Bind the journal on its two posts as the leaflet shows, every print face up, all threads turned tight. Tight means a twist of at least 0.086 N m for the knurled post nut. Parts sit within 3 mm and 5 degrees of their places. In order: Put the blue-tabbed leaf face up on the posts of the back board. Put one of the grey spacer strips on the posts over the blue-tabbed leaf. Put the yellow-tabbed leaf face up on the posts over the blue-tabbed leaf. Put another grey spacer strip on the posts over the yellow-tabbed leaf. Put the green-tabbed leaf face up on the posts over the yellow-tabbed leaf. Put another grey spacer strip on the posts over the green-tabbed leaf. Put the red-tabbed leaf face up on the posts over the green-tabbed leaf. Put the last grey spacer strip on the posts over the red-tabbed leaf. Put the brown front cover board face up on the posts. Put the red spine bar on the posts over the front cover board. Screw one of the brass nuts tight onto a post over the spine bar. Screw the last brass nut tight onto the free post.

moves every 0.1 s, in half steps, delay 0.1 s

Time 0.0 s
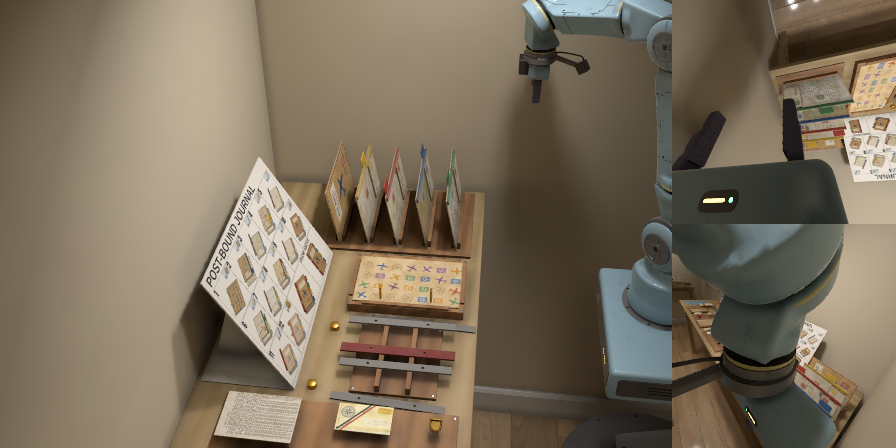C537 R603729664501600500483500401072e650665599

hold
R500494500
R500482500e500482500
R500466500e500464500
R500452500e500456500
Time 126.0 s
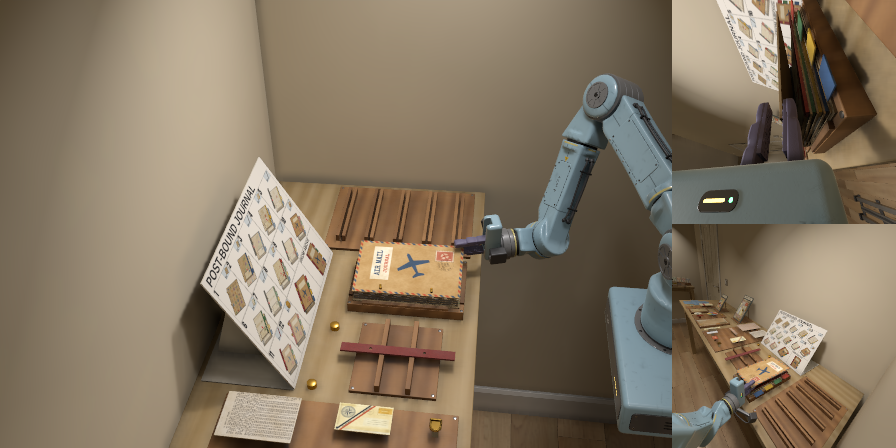C537 R554790609401503490502599515014e638719641

R511500506
R524500510
R534498514
R535496516
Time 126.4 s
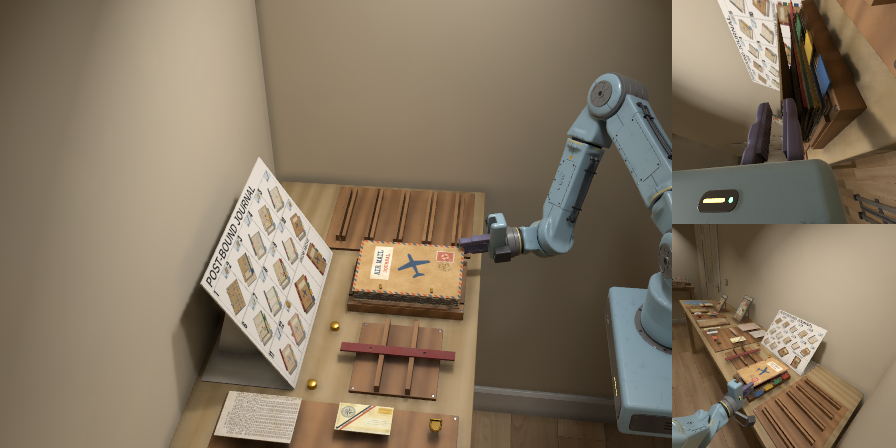C537 R558790611401503490502599514014e640718641

R530486513e537486500
R518474501503494500517
R493458467517470503500
R471446431531446506500
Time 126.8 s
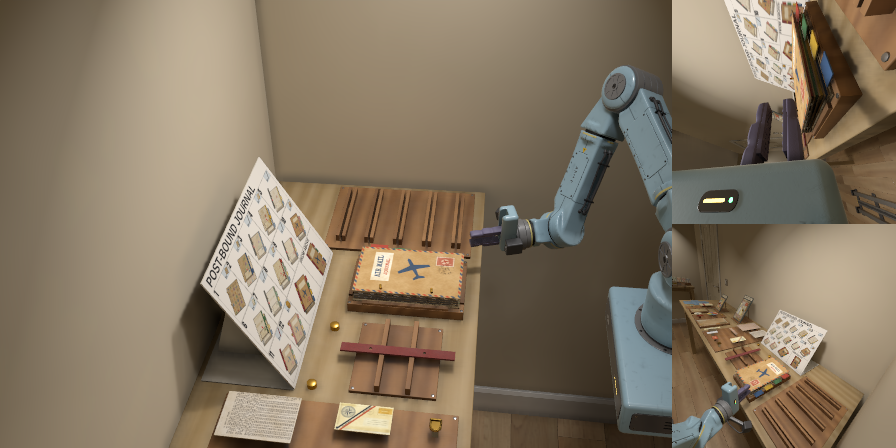C537 R563786612401503486501599517017e647714641

R461450406542430509500
R465460399547420513500
R472472401549418516500
R476484405549418519500
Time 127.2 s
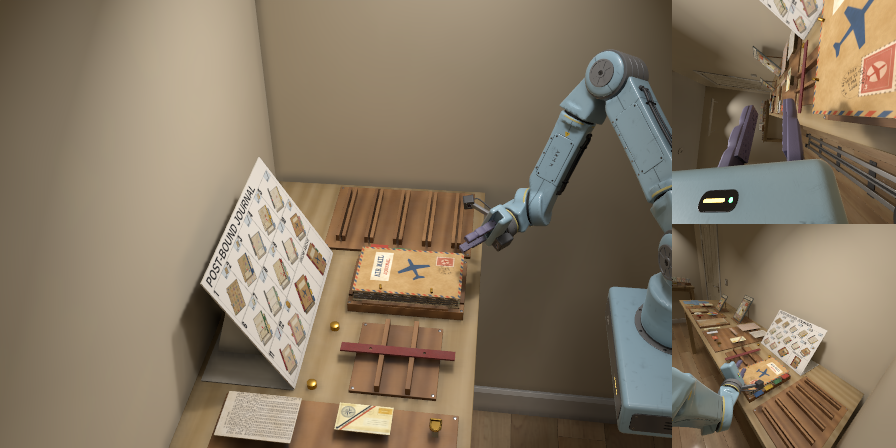C537 R555776592422509438477588542031e635701634

R482496411551418523500
R486506421548420526500
R489510429548420529500
R489516435548420531500e425488447
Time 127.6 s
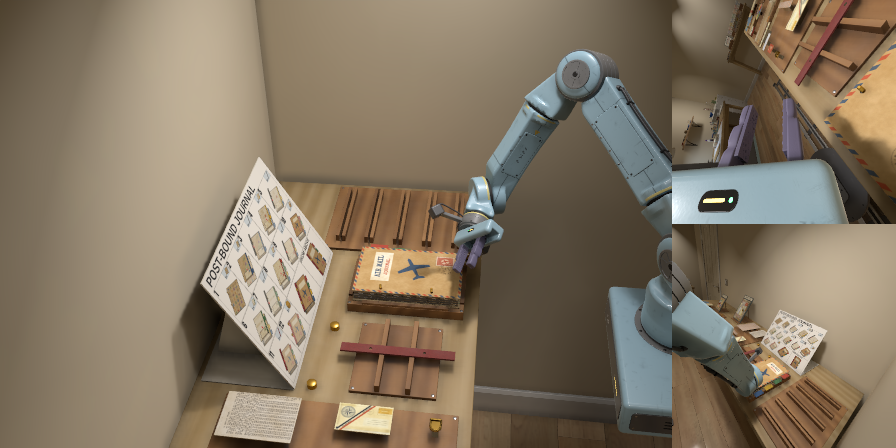C537 R552775573468529410435562544031e617694623

R486520443545420534500e427492446
R485524450542420537500
R479526456541420538500
R475526460539422540500
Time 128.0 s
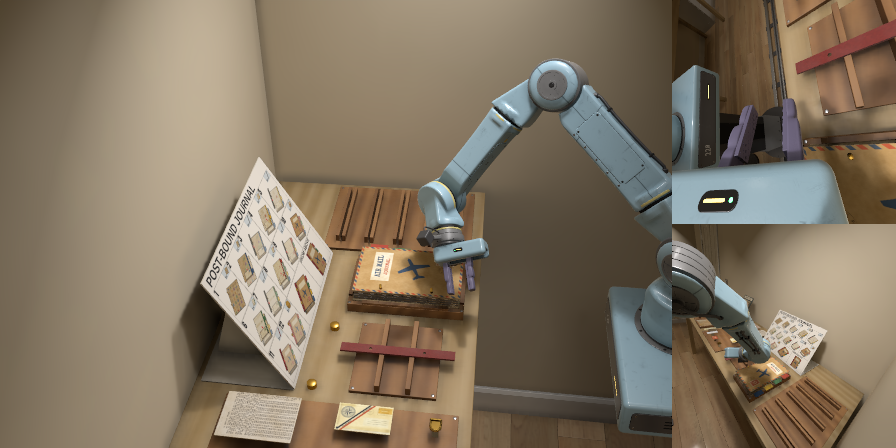C537 R548780561510557418405529509031e600692611

R468526464538422541500
R461526466537420543500
R455524466535422544500
R446520463534420545500e459490419
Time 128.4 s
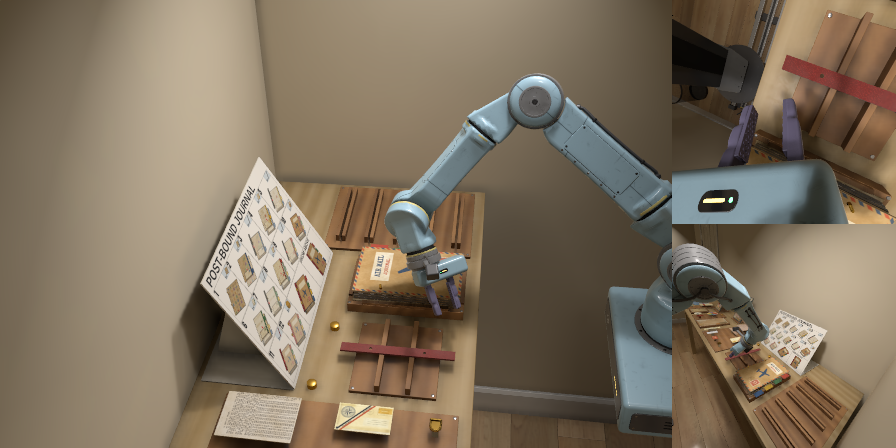C537 R540786554528582451411504455031e587690594

R441516460531420545500e465492422
R435512457531422545500e469490418
R432508452528424545500
R435506452525428543500
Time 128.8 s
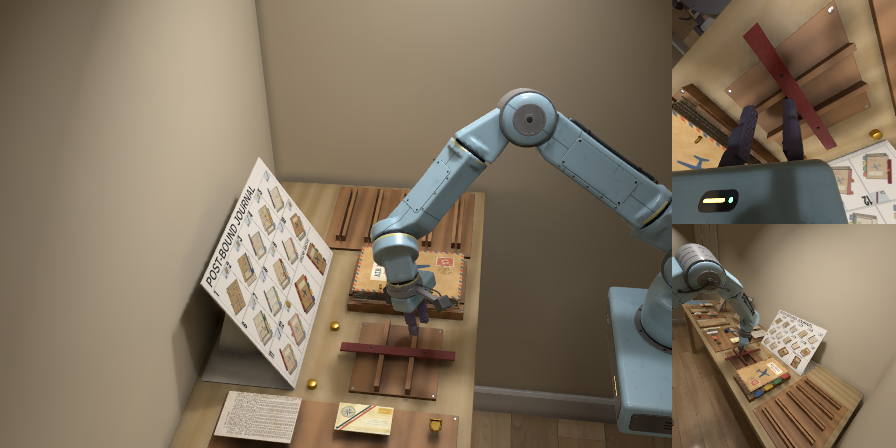C537 R526789545515598487454496411031e578688577

R458516469515454527500
R483524486507480513500
R496518499
R500506500
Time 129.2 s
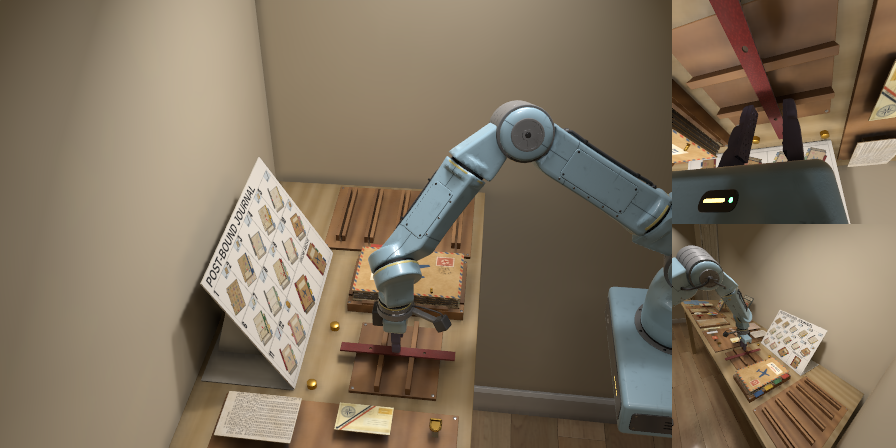C537 R518792539500600500483500401031e574688566

hold
hold
R501510507500500500500
R503520514
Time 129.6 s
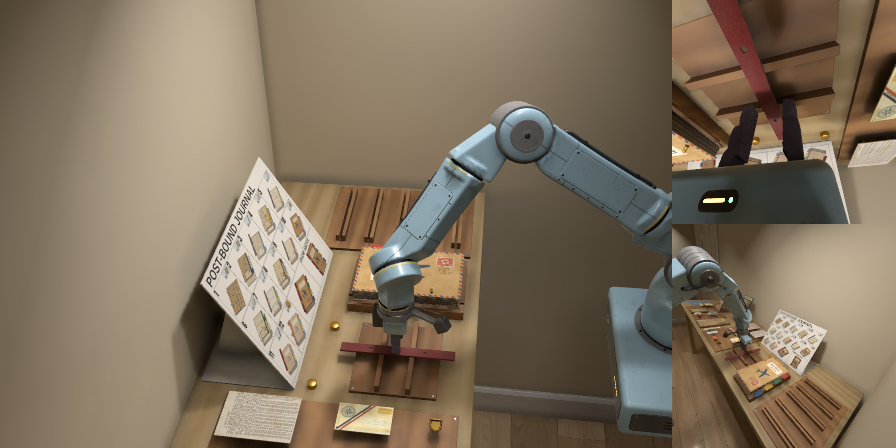C537 R518793539500600500483500401031e574688565

R501528518
R500532517500498500500
R500530511
R500522503
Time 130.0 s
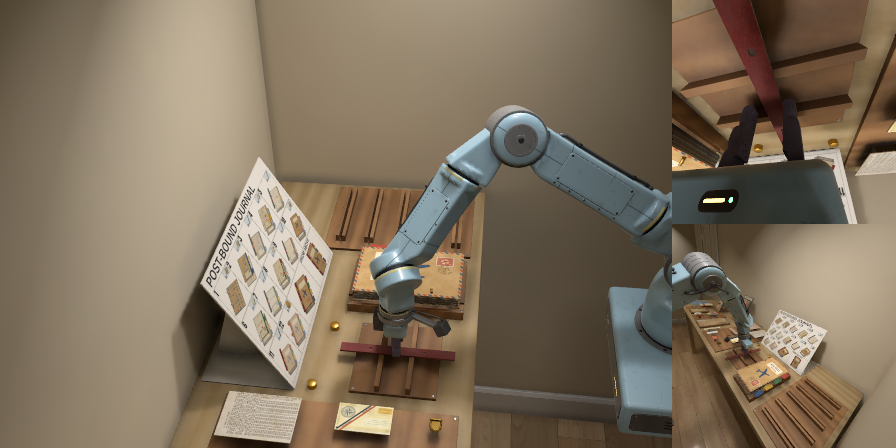C537 R518799543500600500484500401031e573691567

hold
R500502500
hold
R500500500500500500469
hold
